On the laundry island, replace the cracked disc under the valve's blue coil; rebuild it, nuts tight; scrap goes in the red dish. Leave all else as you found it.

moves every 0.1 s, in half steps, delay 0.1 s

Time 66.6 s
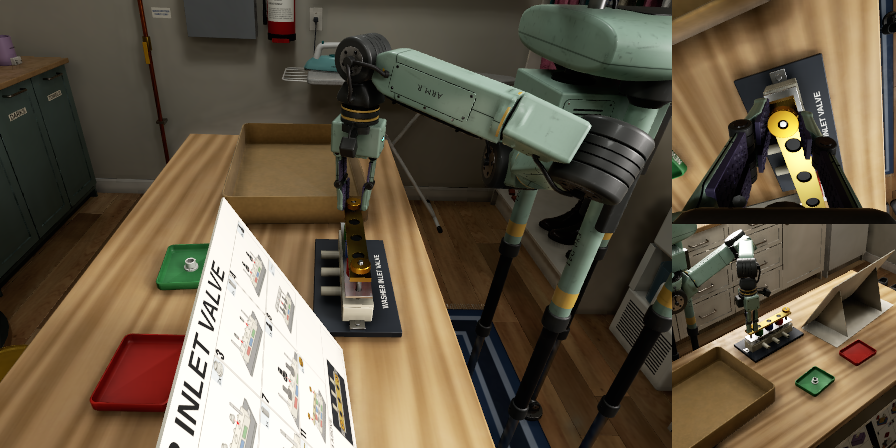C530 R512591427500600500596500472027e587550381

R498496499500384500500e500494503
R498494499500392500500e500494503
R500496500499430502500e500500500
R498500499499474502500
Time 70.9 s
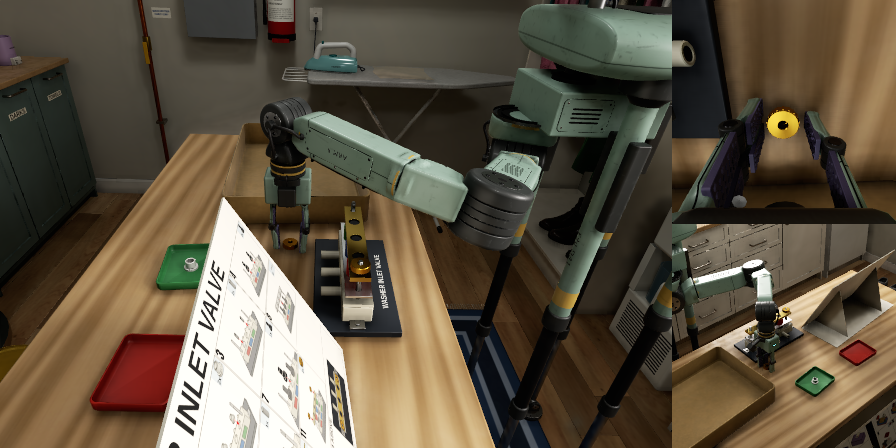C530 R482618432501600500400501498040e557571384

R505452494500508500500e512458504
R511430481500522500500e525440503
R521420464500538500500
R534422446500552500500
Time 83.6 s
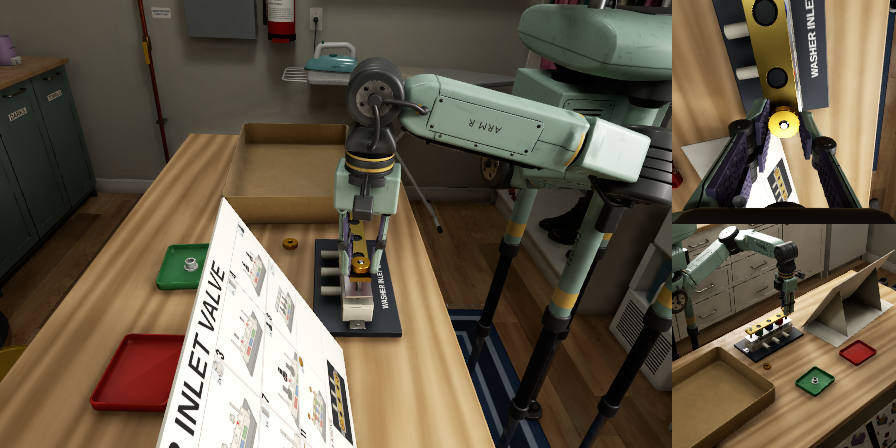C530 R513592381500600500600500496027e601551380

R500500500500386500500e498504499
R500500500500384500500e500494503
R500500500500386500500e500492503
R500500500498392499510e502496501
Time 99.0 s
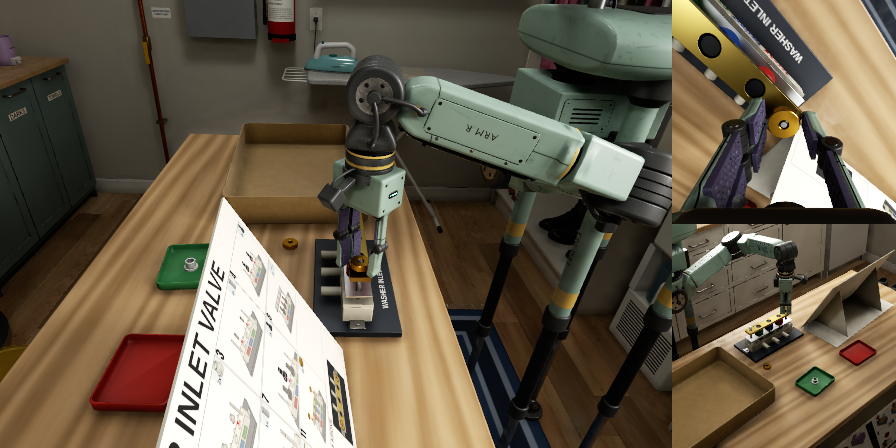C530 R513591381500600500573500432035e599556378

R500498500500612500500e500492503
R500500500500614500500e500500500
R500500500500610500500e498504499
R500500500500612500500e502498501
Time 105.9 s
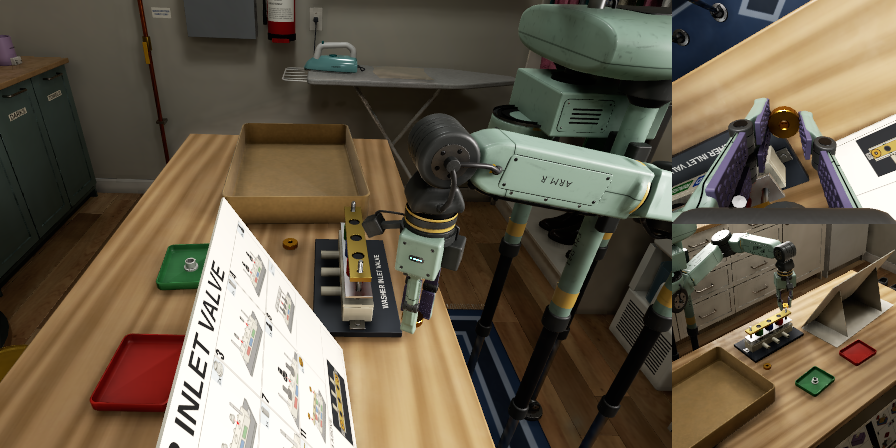C530 R532605365500600500448500414027e619561379

R502538494500606500500e506526495
R501532496500602500500
R500528497500590500500
R500524500500572500500
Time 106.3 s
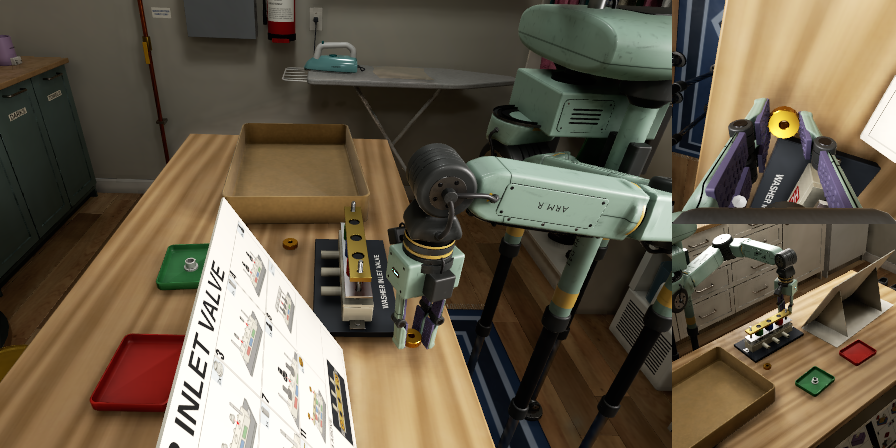C530 R532613364500600500404500473027e620567378

R500524500500540500500
R500524500
R499516502500502500500
hold
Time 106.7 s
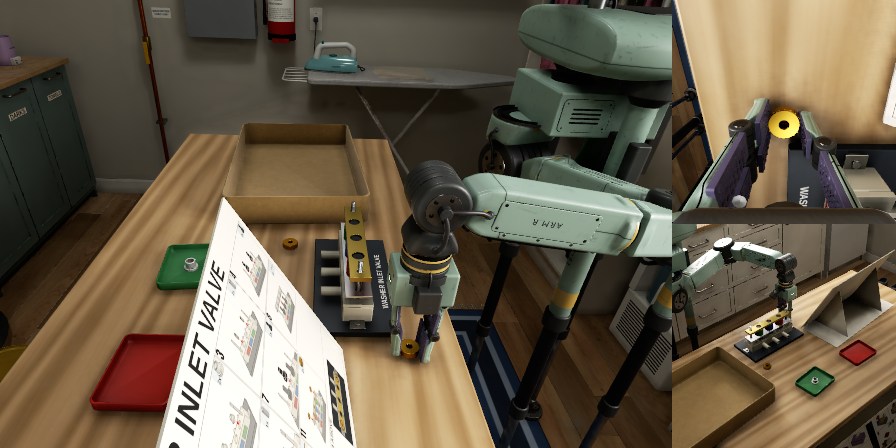C530 R532618364500600500400500498027e620572377

hold
R500500500500500500513
hold
hold
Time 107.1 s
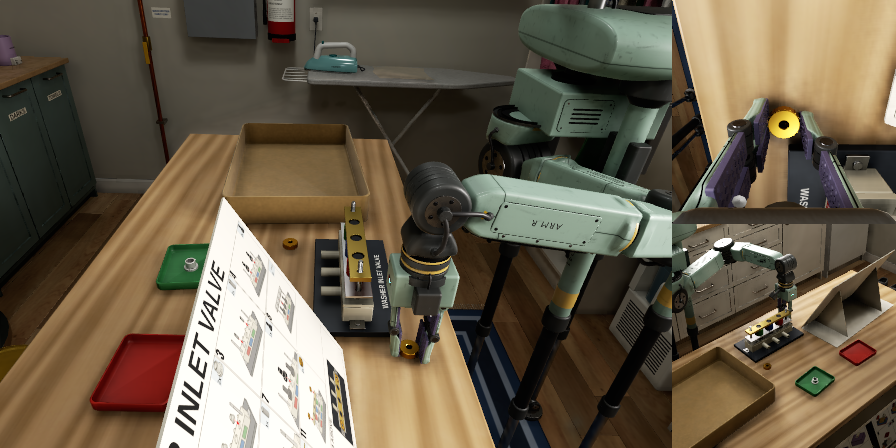C530 R532618364500600500400500498032e620572377

hold
hold
hold
R500490500
R500474500e499476504
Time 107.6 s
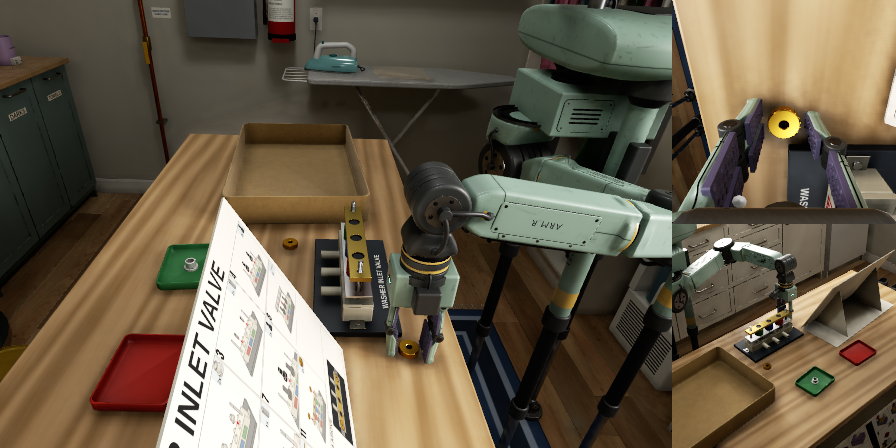C530 R532618364500600500400500498040e620572377

R503452507500500500504e501458508
R506430522e502452511
R507420542
R506420561
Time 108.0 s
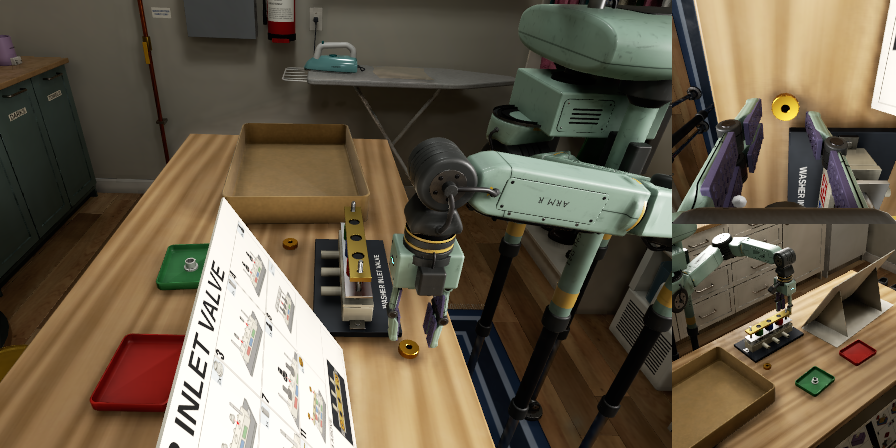C530 R533609366500600500400500498044e620565378

R496426574
R483436582
R465446586
R448458583
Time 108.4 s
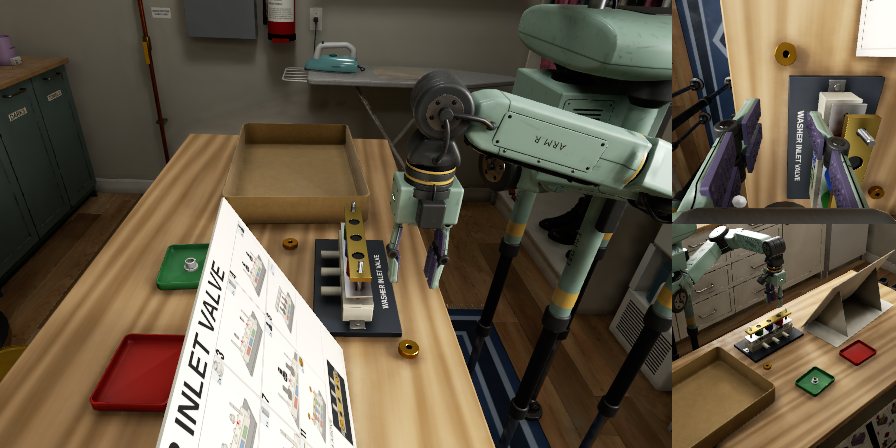C530 R532594379500600499400500498044e619556381

R437474578
R429492572e421486497
R436508562e426498496
R454520543e450502498
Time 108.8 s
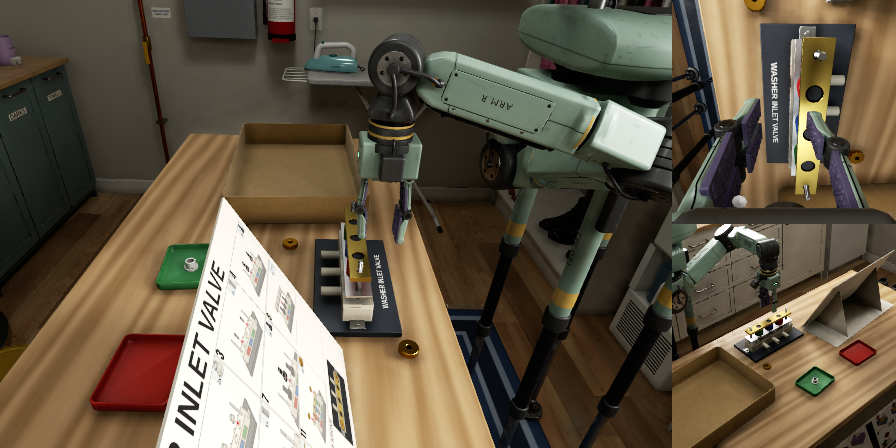C530 R521587396500600500400500498044e604549381

R476518527
R492510511
hold
hold
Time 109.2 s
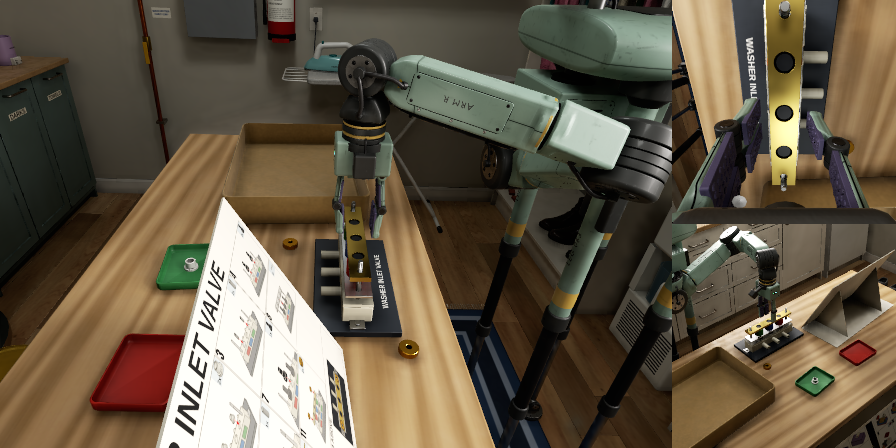C530 R512590404500600500400500498044e597549381

hold
hold
R500508500
R500516500
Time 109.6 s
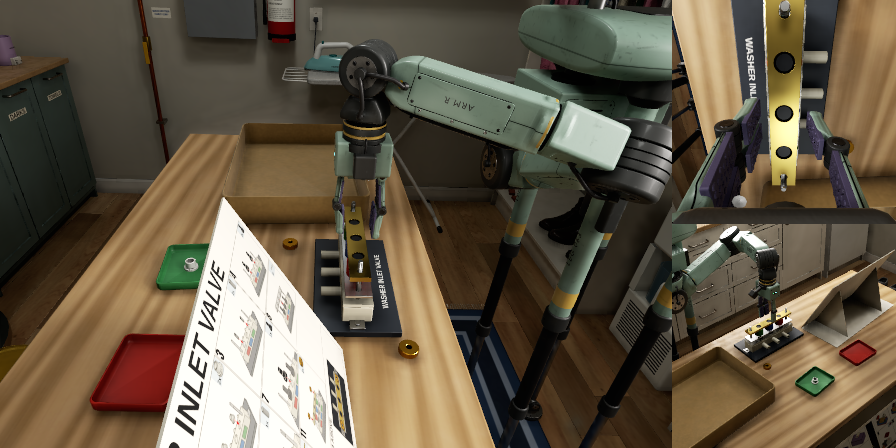C530 R512590404500600500400500498044e597549381

R500522500
R500522500
R500514500
hold
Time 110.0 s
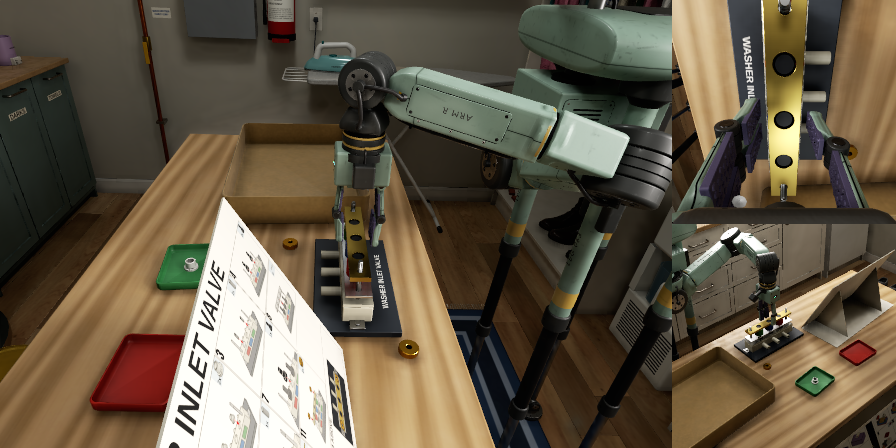C530 R512594404500600500400500498044e598551380

R500500500
R500500500500500500479
hold
hold
hold
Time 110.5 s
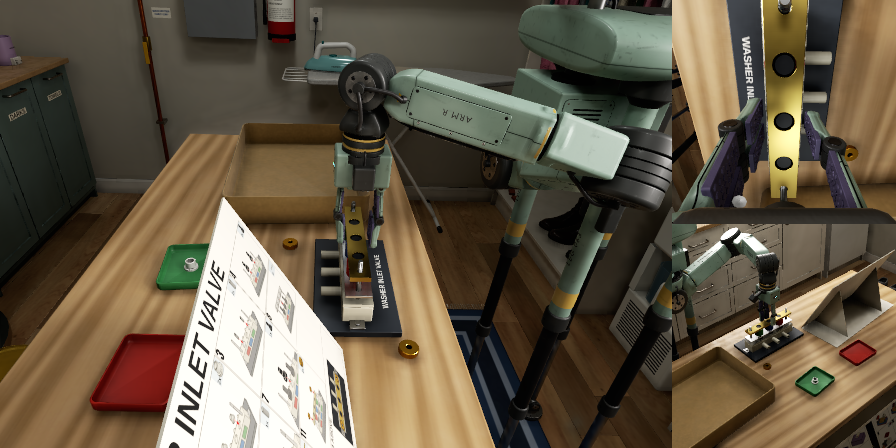C530 R512595404500600500400500498036e598552380

hold
hold
hold
hold
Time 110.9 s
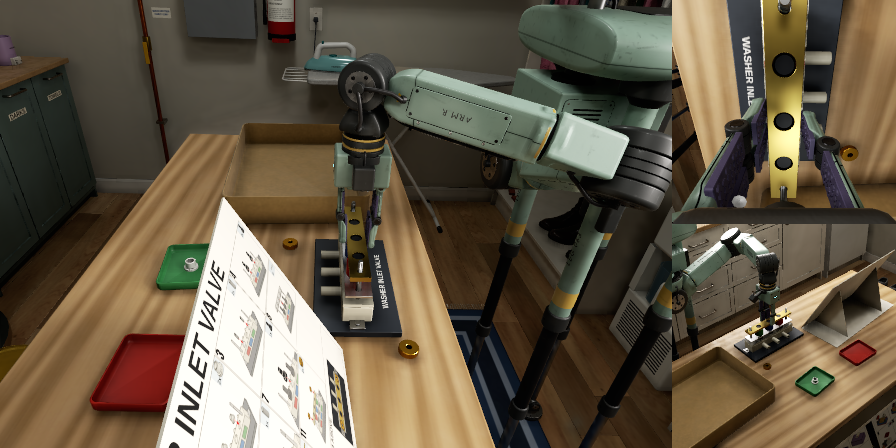C530 R512595404500600500400500498032e598552380

hold
hold
R500486500
R500472500
R500456500
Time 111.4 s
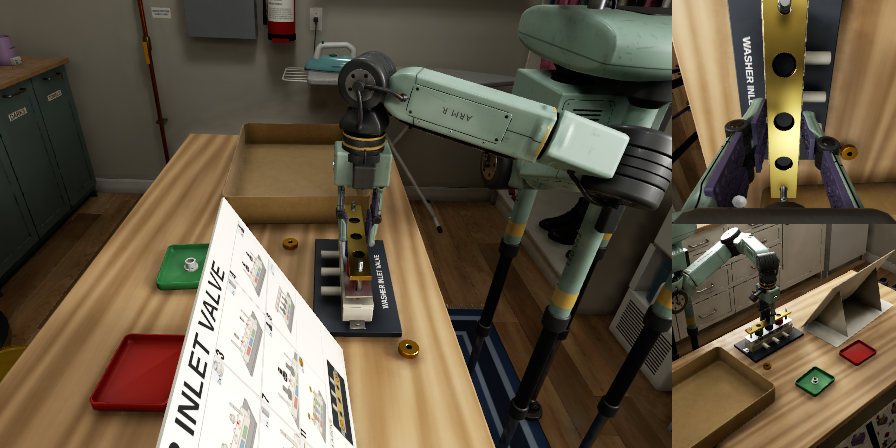C530 R512593404500600500400500498032e598551380

R497448500e488490503
R487454501e476496502
R474470501e464502502
R450496501e451496507
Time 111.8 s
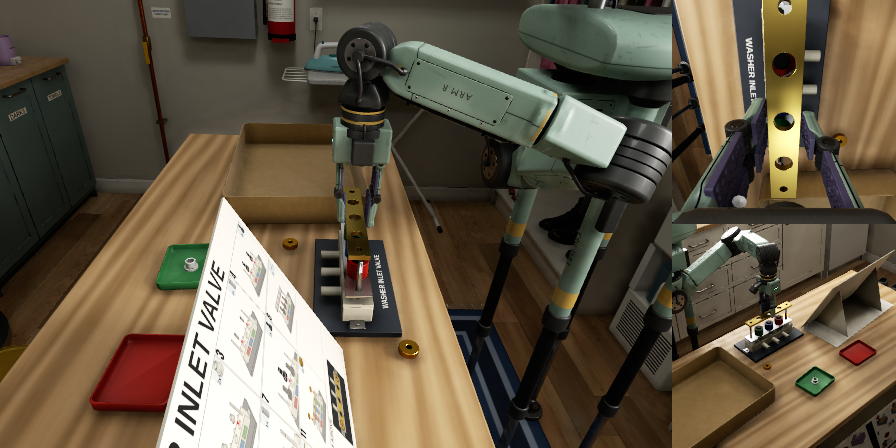C530 R511585404500600500400500498032e595549381

R427516502e437496509
R412534503e426504511
R410542505
R410550505
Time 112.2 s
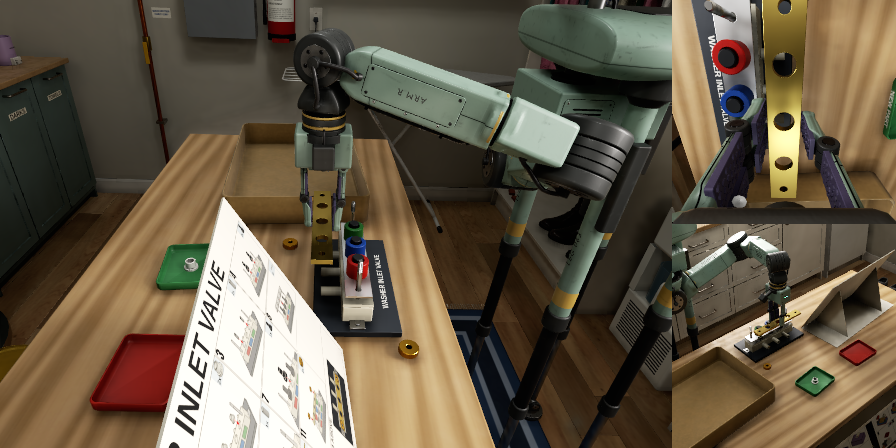C530 R495588404501600500400501498032e582549382

R412554503
R416558501
R419560503
R422564503
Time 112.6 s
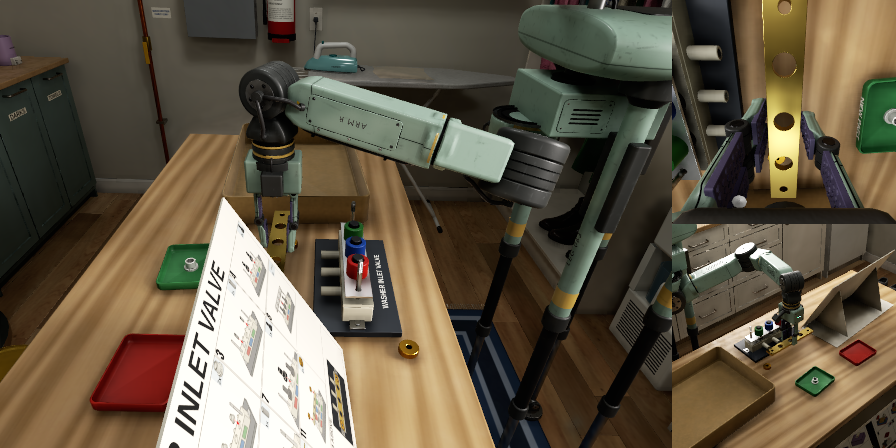C530 R477600405501600500400501498032e565555385

R426566503
R444558502
R466546500
R484536498
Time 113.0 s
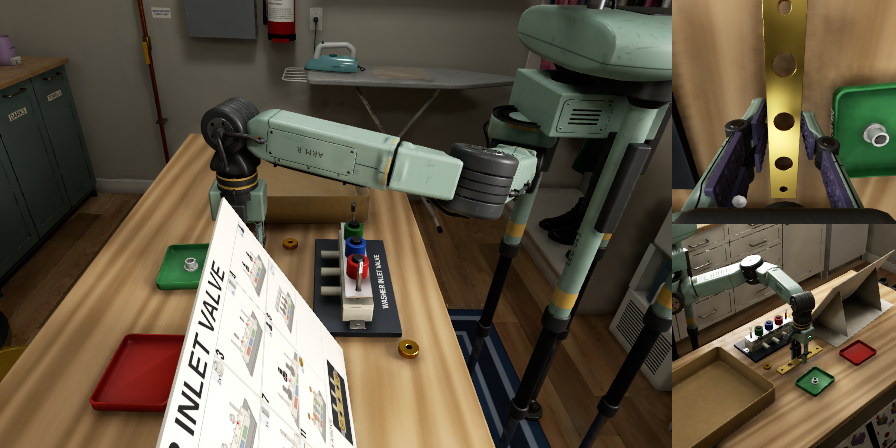C530 R464613405501600500400501498032e552562389

R494528501
R500514503
hold
R501498498
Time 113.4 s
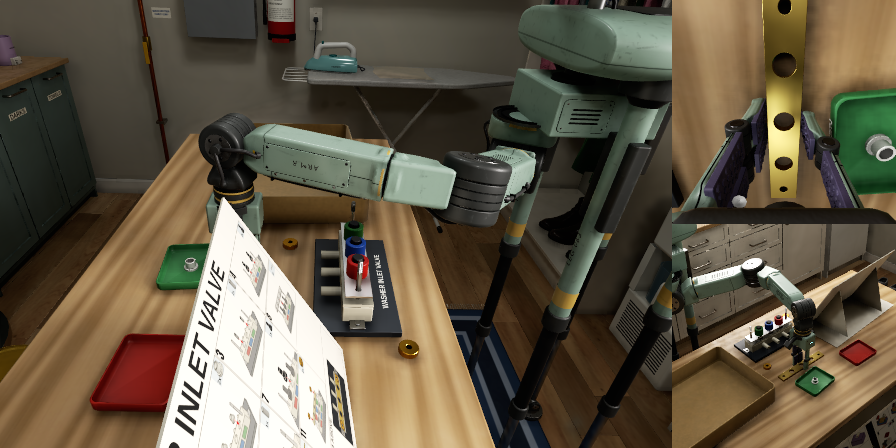C530 R462618405500600500400500498032e551565389

hold
hold
hold
R500500500500500500512
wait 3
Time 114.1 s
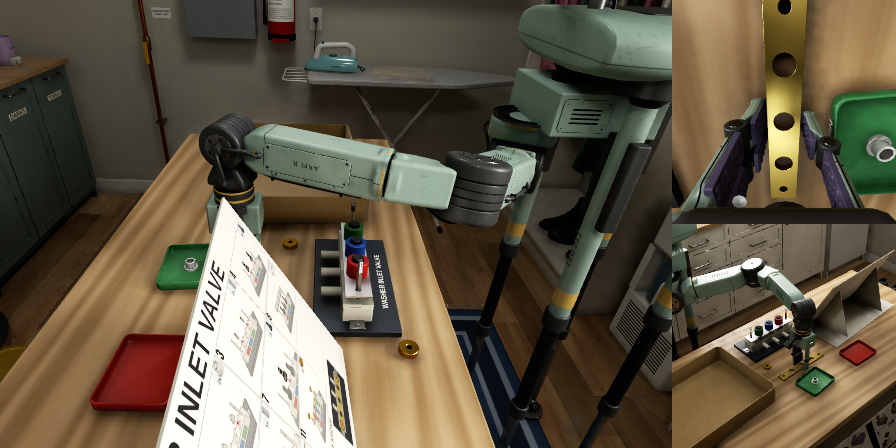C530 R462618405500600500400500498036e551565389

hold
hold
R500494500
R500484500
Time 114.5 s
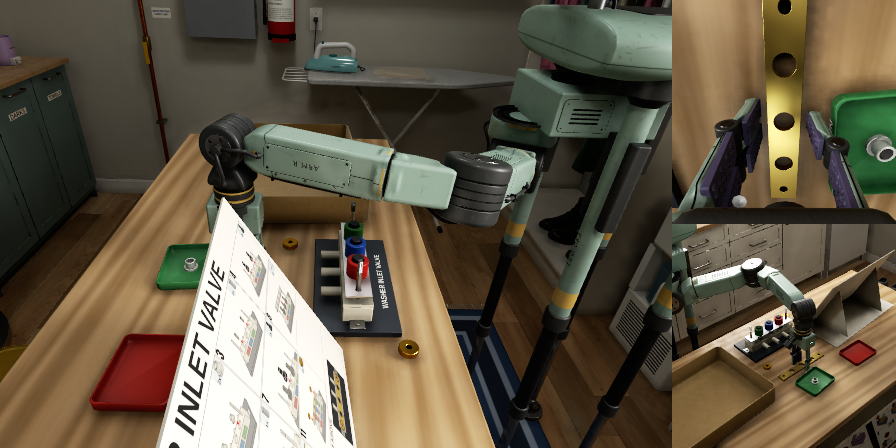C530 R462618405500600500400500498044e551565389

R508464503500500500503
R525440506
R547428509
R567428513
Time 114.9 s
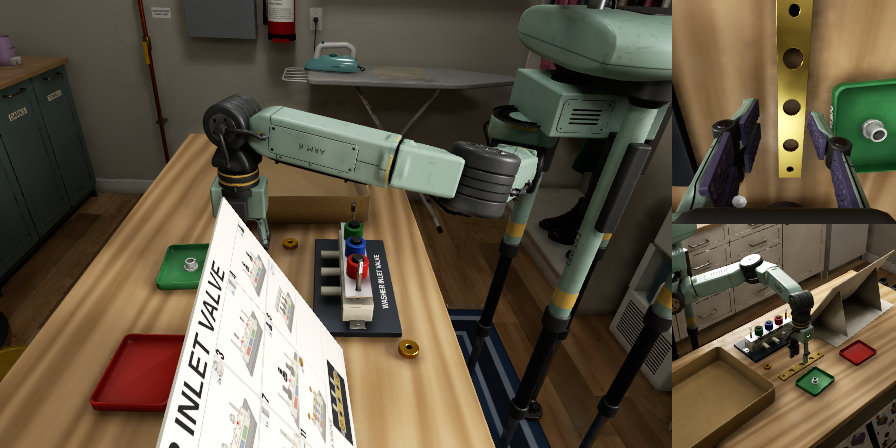C530 R465611406500600500400500498047e553562389

R583434518
R592442522
R597450523
R600458522
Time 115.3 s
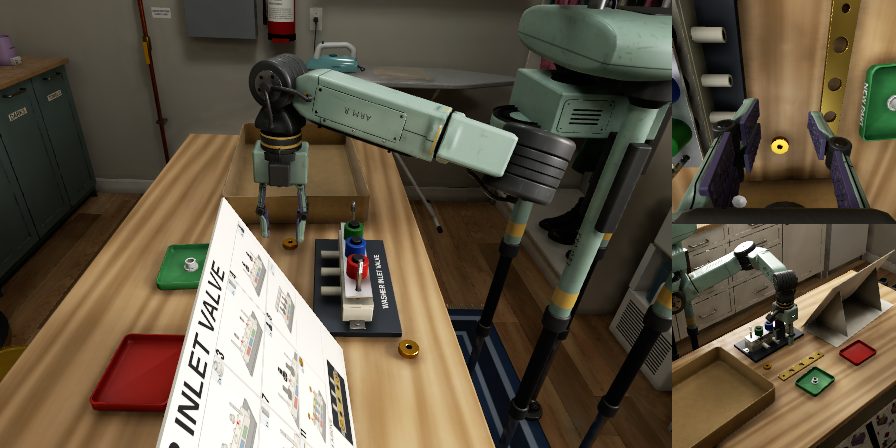C530 R481597410499600499400499498047e566553385

R600468522
R604478523
R589492520
R570504516
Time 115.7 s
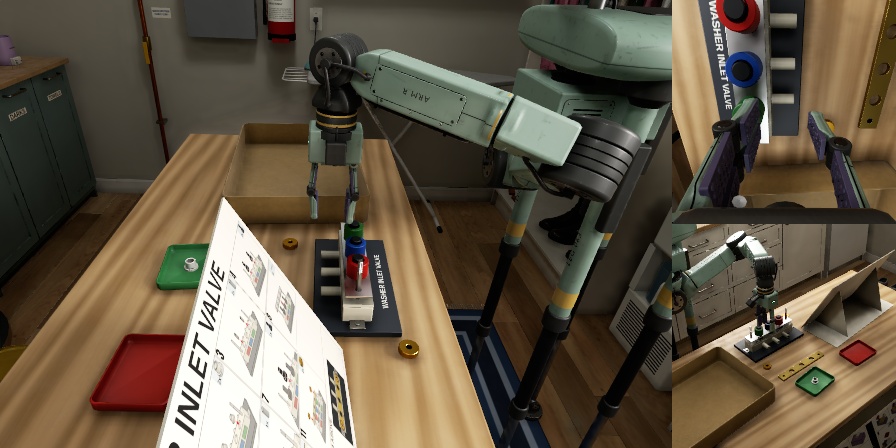C530 R502590415499600499400499498047e584550382

R543508509
R519506504
hold
hold
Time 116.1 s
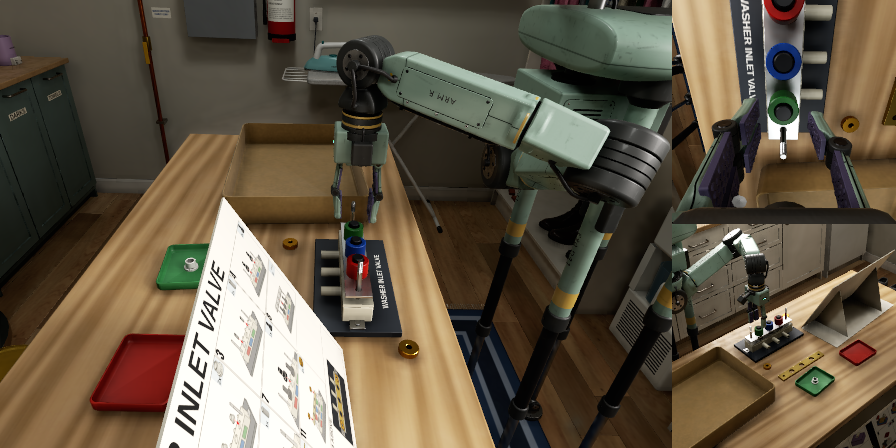C530 R512590417500600500400500498047e592550381

hold
hold
R500526500e504504498
R500552500
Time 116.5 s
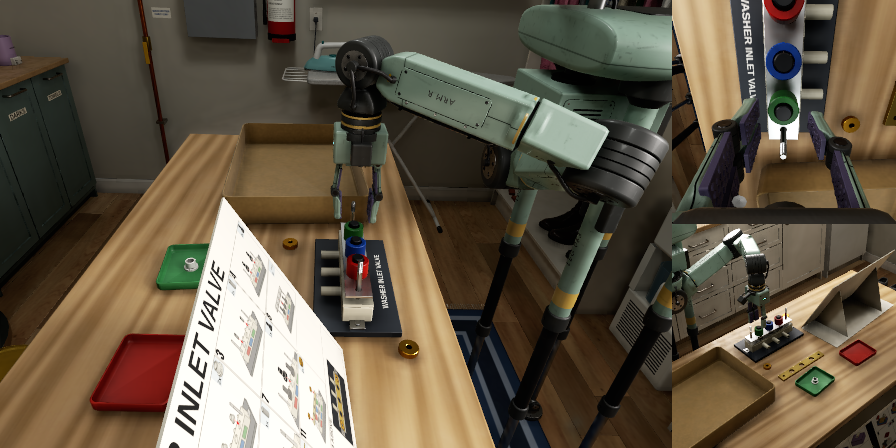C530 R512591417500600500400500498047e592550381

R500550500
R500532500
R500514500
hold
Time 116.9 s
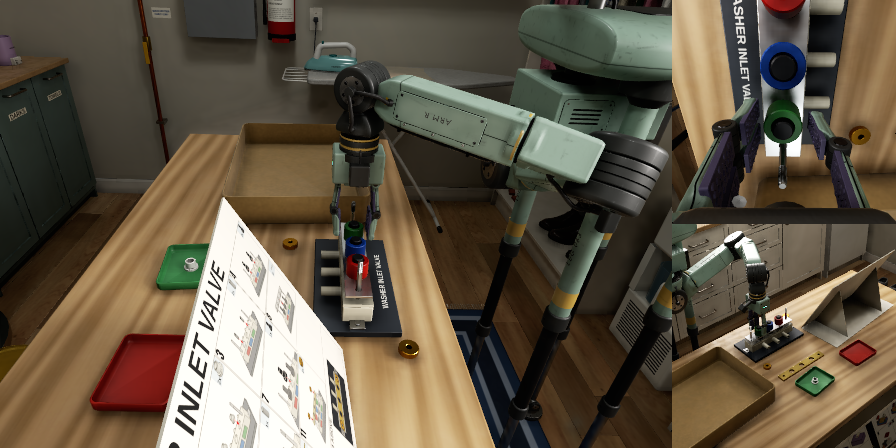C530 R512600417500600500400500498047e592553379

hold
R500500500500500500482
hold
hold
hold
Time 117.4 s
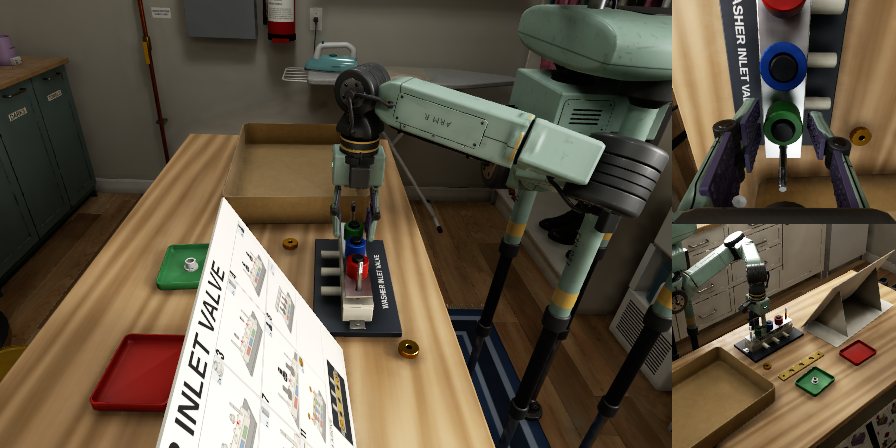C530 R512600417500600500400500498044e593554379

hold
hold
hold
R500500500500500500495
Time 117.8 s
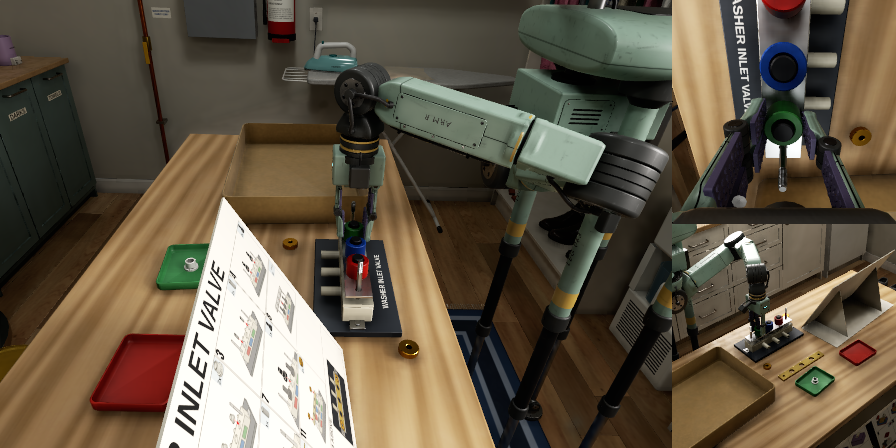C530 R512600417500600500400500498033e593554379

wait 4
R500482500
R500464500
R500448500
R497444500
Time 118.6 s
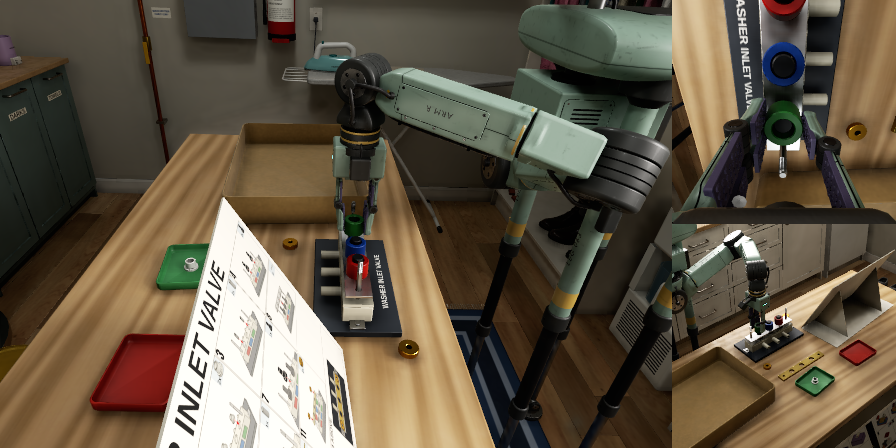C530 R512595417500600500400500498033e593552380

R487452501
R473468503e467494505
R448498504e445506505
R427528506e431512507
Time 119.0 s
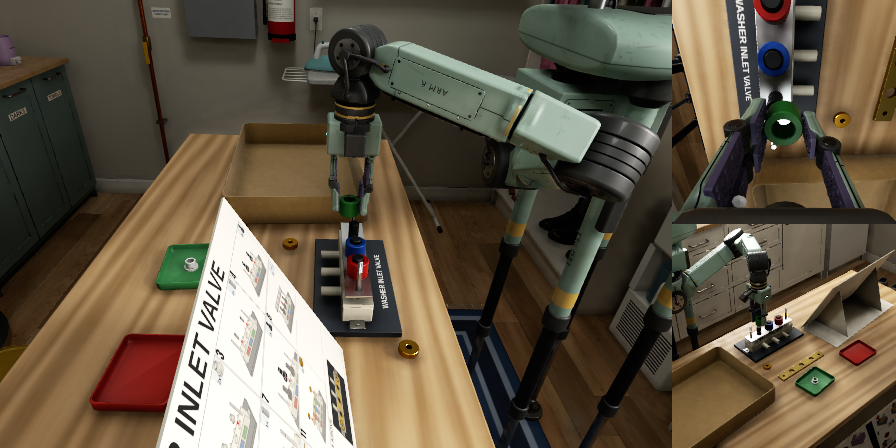C530 R508587417500600500400500498033e589549381

R418554508
R415570508
R421582507
R432586505
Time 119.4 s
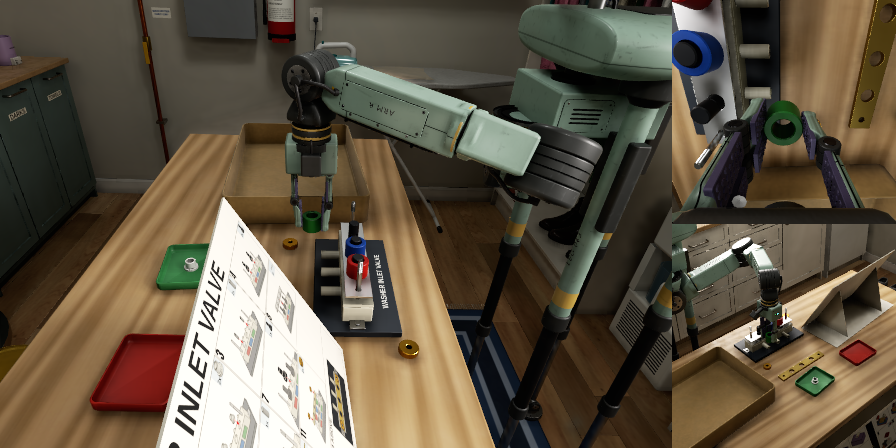C530 R491599419501600500400501498033e573553383

R455578505
R473564503
R489548502
R497532500
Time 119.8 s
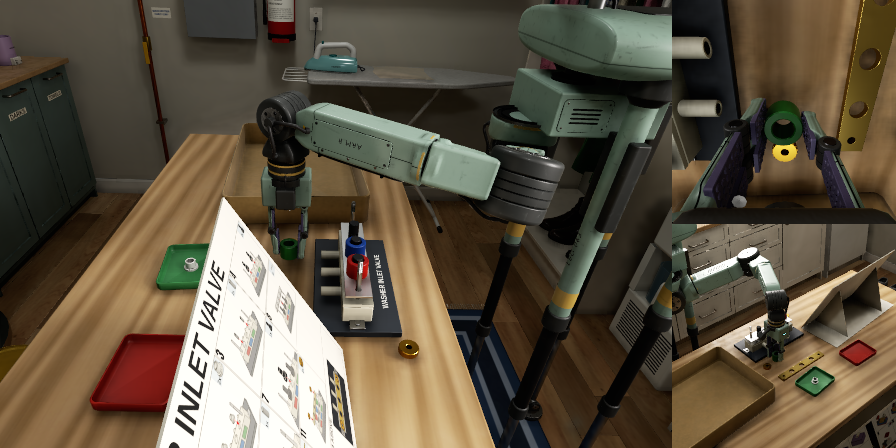C530 R482614419501600500400501498033e564560384

R500514500
hold
hold
R501500498500500500513
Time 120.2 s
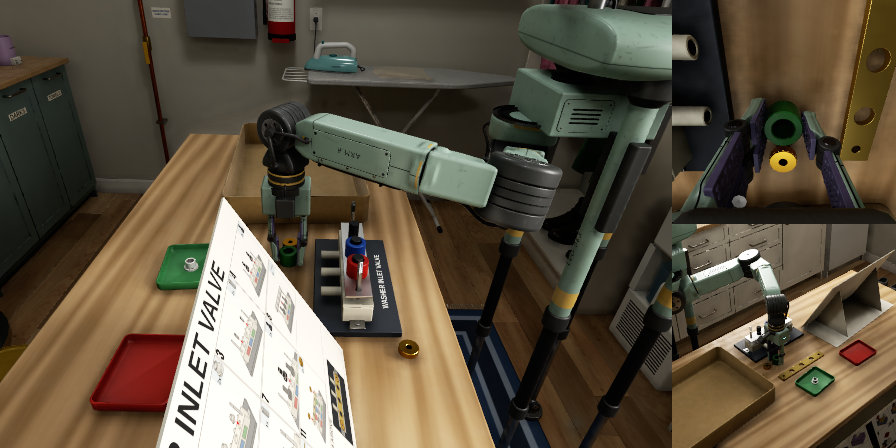C530 R482617420500600500400500498033e564563383

hold
hold
hold
R500496500
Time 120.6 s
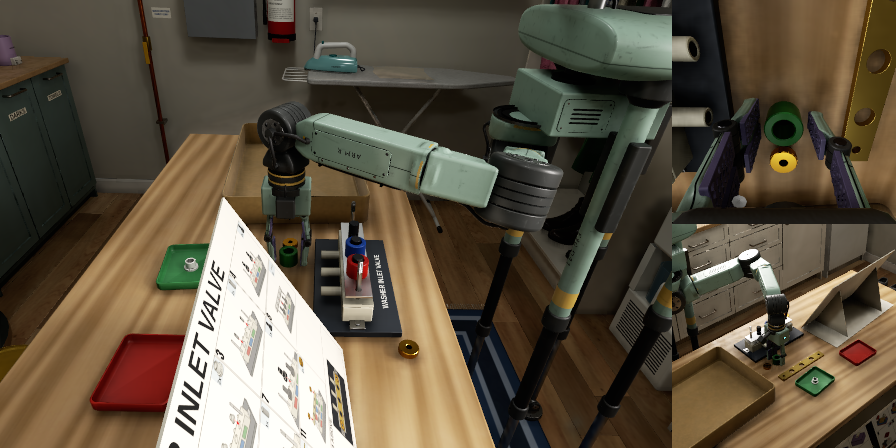C530 R482617419500600500400500498046e564563383

R500476500
R503452500
R512434494
R528428485
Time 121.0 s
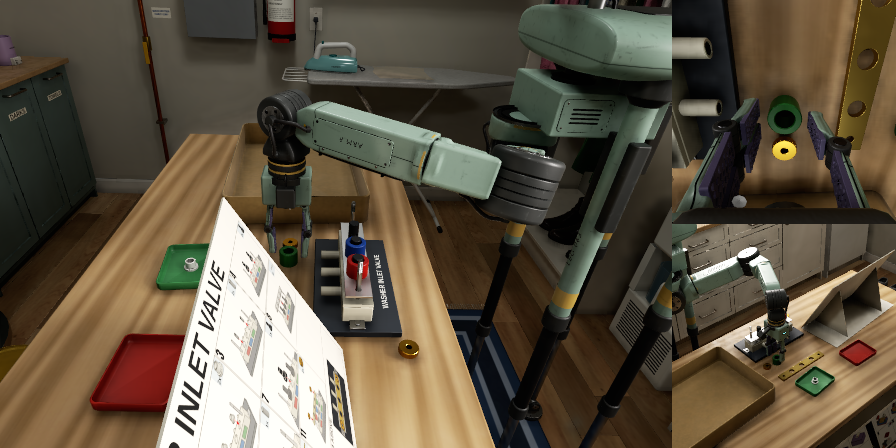C530 R482610419500600500400500498046e565560384

R545426475
R562426468
R570434464
R576442459
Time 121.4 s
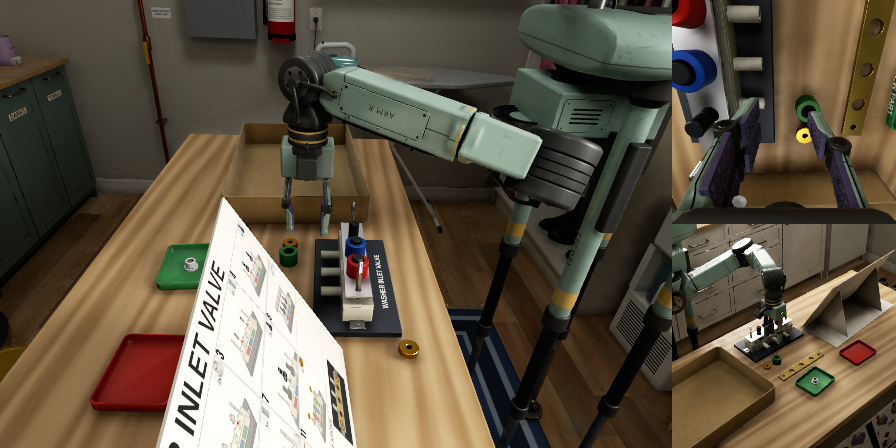C530 R493595414500600500400500498046e574554383

R579462458
R574484462
R557506469
R538520478
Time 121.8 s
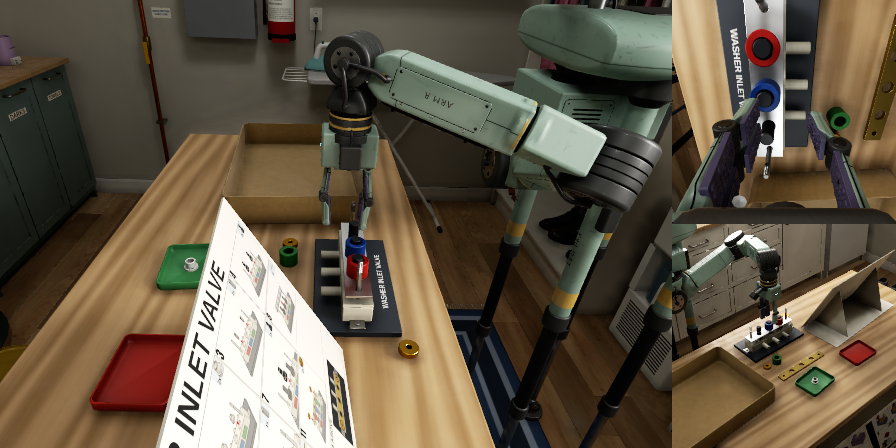C530 R509588406499600500400499498046e590552380

R520518490
hold
hold
hold
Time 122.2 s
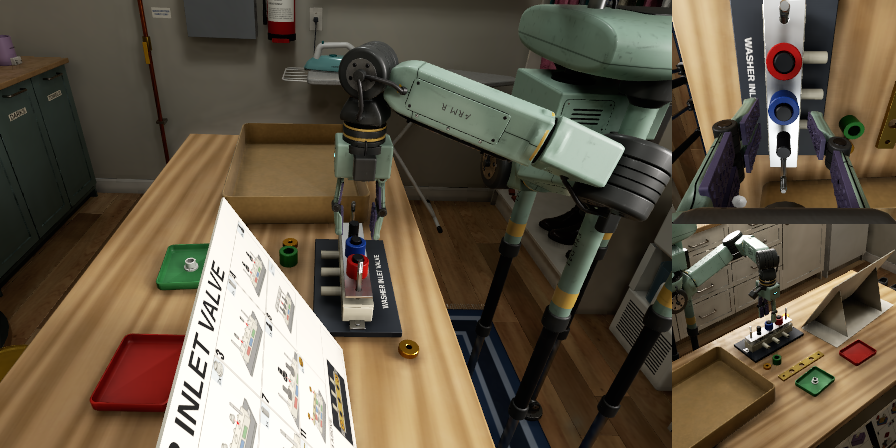C530 R512591404500600500400500498046e596554379

hold
R500526500
R500550500
R500550500
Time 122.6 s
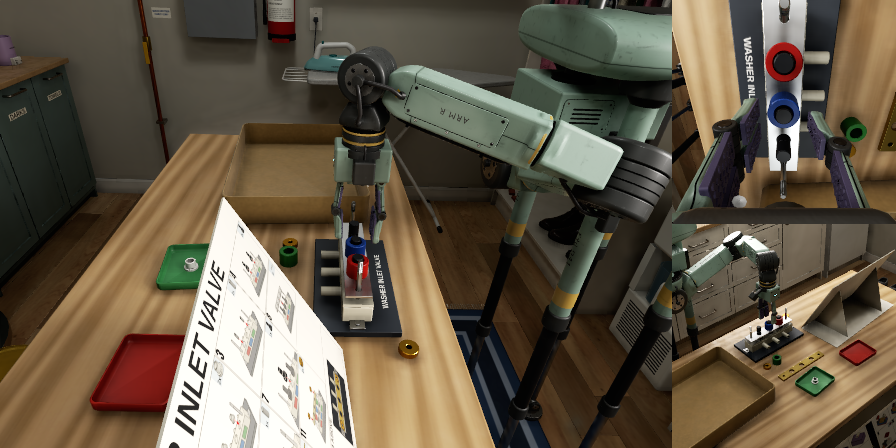C530 R512594404500600500400500498046e596555379

R500534500
R500514500
hold
R500500500
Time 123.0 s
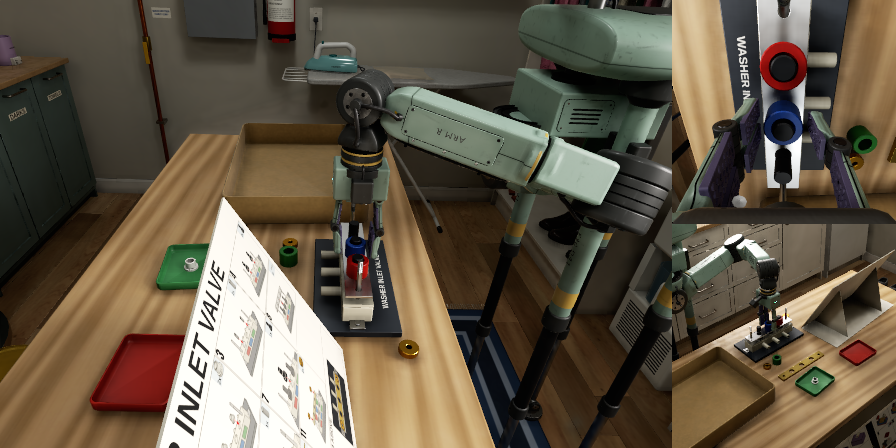C530 R512600404500600500400500498046e596559377

R500500500500500500482
hold
hold
hold
hold
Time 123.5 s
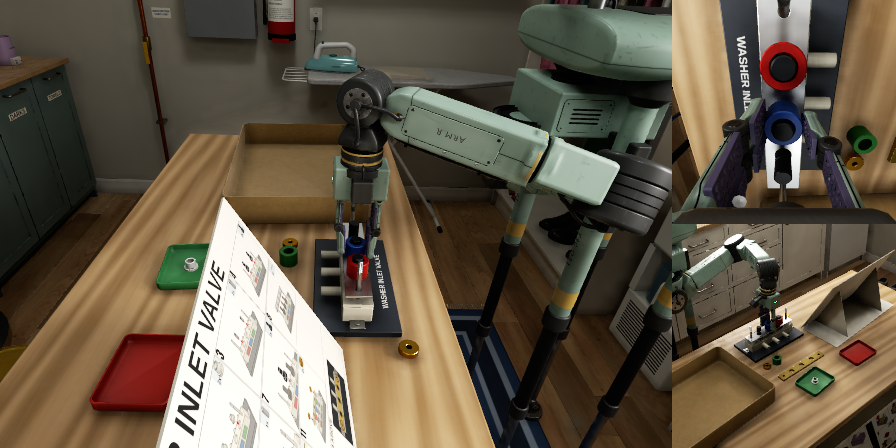C530 R512600404500600500400500498034e596559377

hold
hold
hold
R500482500
R500464500
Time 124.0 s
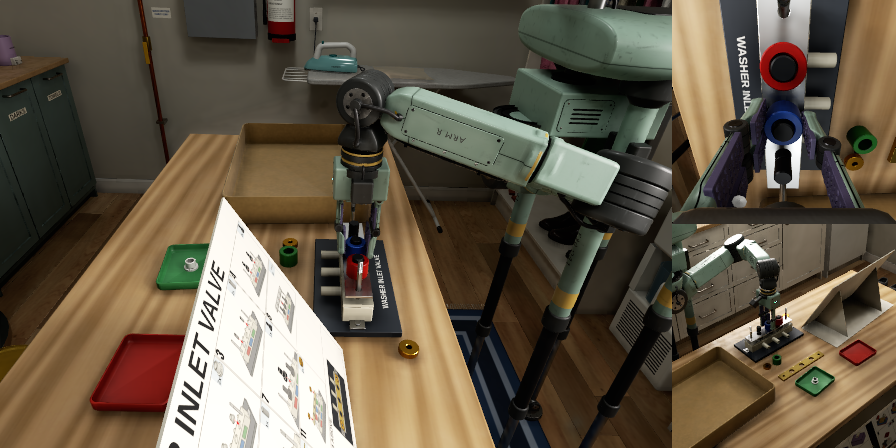C530 R512600404500600500400500498033e596559377

R499450502
R497444500
R487452501
R473466500
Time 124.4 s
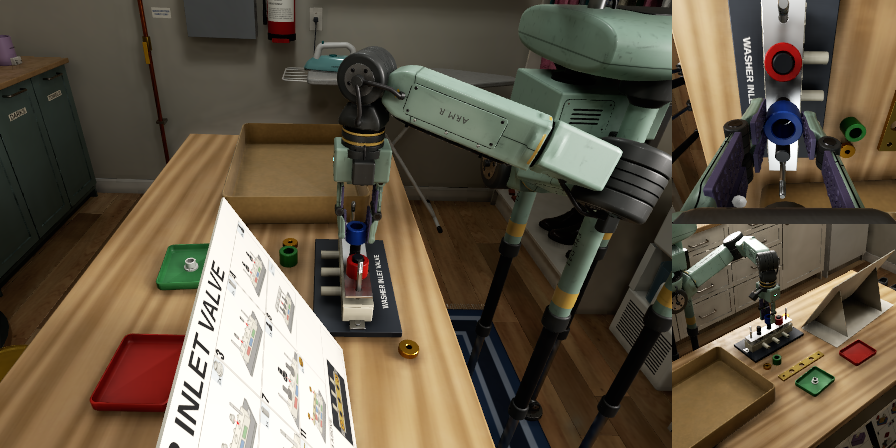C530 R512591404500600500400500498033e595555379

R448496500
R428528497
R416554496e432516505
R414572500e432524505
